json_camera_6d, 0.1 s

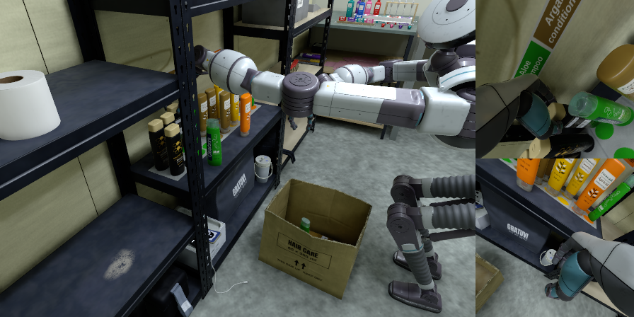R 336 -168 1623, 13 86 49, -87 -13 47, 51, tips 21 22 153, 30 93 155, 6 94 155. L -273 -216 1319, -21 96 20, 86 28 -43, 31, tips 22 -33 152, 30 -85 154, 6 -85 153. Base. Camera 1339, 0 -83 -55
{"right": {"position": [0.336, -0.168, 1.623], "rotation": [-0.468, 0.490, -0.736, -0.873, -0.130, 0.469], "gripper": 0.051, "thumb": [0.021, 0.022, 0.153], "index": [0.030, 0.093, 0.155], "middle": [0.006, 0.094, 0.155]}, "left": {"position": [-0.273, -0.216, 1.319], "rotation": [0.463, -0.083, 0.882, 0.860, 0.281, -0.425], "gripper": 0.031, "thumb": [0.022, -0.033, 0.152], "index": [0.030, -0.085, 0.154], "middle": [0.006, -0.085, 0.153]}, "base": [0.000, 0.000, 0.000]}

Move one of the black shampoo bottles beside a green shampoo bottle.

{"right": {"position": [0.336, -0.168, 1.623], "rotation": [-0.468, 0.490, -0.736, -0.873, -0.130, 0.469], "gripper": 0.051, "thumb": [0.021, 0.022, 0.153], "index": [0.030, 0.093, 0.155], "middle": [0.006, 0.094, 0.155]}, "left": {"position": [-0.273, -0.221, 1.315], "rotation": [0.470, -0.081, 0.879, 0.856, 0.286, -0.431], "gripper": 0.016, "thumb": [0.025, -0.064, 0.142], "index": [0.030, -0.062, 0.147], "middle": [0.006, -0.074, 0.150]}, "base": [0.000, 0.000, 0.000]}
